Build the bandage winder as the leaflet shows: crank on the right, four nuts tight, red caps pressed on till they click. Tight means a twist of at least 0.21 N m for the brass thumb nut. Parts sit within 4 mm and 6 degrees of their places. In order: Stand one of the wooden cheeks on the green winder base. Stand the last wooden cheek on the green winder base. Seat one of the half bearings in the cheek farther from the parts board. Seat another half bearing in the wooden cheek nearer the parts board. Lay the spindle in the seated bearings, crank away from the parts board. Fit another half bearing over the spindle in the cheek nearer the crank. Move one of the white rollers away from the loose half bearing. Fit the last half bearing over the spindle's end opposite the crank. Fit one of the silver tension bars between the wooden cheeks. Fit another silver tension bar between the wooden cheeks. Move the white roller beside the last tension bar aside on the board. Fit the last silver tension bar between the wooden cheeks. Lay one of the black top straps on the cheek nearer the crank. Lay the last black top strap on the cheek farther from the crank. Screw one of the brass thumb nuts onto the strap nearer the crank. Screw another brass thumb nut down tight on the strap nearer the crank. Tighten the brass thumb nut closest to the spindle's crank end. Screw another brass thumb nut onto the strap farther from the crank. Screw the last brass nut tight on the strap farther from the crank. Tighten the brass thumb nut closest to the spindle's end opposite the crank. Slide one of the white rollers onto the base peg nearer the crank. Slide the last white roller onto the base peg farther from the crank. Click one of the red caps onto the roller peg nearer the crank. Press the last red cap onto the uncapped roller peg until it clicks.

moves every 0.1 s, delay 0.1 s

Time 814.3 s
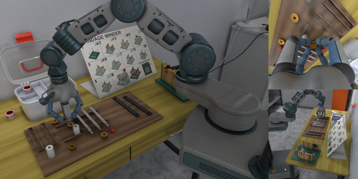C532 R435636423500600502458498591028t500477657i524500657m500524657r476500657e494533420

R544492539502508498500e533484522
R546492540503509498500
R546492540503509498500
R545492540503510498500
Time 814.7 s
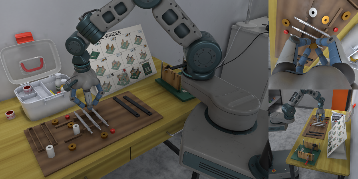C532 R455633440503600506470495595028t500477657i524500657m500524657r476500657e508525429

R546492541504510498500
R546492541504510499500
R546492540504511499500
R546493541504511498500
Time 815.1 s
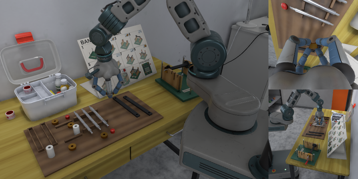C532 R475629458505599510484491598028t500477657i524500657m500523657r476500657e522519435

R546492541504511498500
R546492540505511499500
R546492540505510499500
R546492540504510499500e530497512
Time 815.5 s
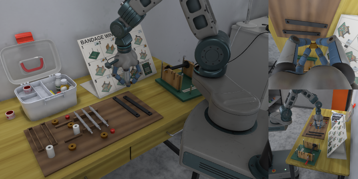C532 R495626475508598515500484599028t500477657i524500657m500523657r476500657e536514441

R546492541504510499500
R546492541504509500500
R545493540504509500500
R545493540504509500500
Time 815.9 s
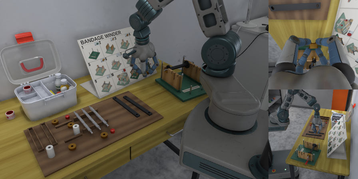C532 R515623493511597519514479597028t500477657i524500657m500523657r476500657e548513445

R545492540504507500500
R543492538503506500500
R536494532503505500500
R528497525502504500500
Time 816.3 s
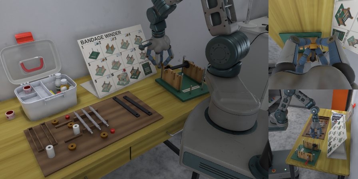C532 R534620509513597522524475594028t500477657i524500657m500523657r476500657e558512450

R518502516
R510507508
R503507503501500499500
hold
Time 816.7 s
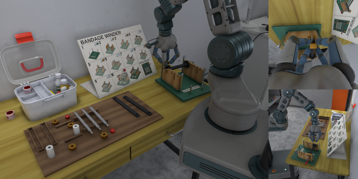C532 R541621515514596523527474593028t500477657i524500657m500523657r476500657e562513453

R499500499
hold
hold
hold
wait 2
